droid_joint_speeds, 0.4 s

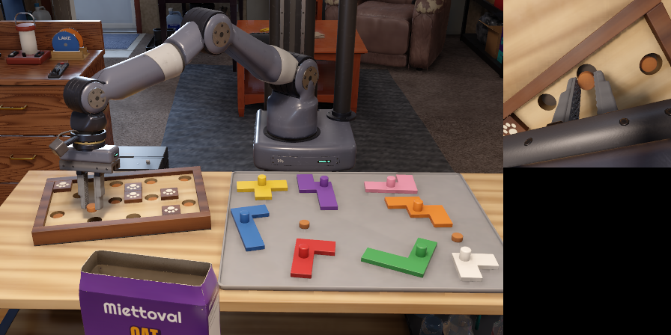R joints 40 66 31 5 75 -33, 597 -425 926, 17 -3 -98, -14 -99 0, 20. Torso joints 480. Base. Camera 1685 -47 1548, -90 -4 -44, -4 100 -1

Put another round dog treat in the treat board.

[0.00, 0.02, 0.04, 0.00, -0.06, -0.01, 0.83, 0.000, 0.000, 0.000, 0.000]
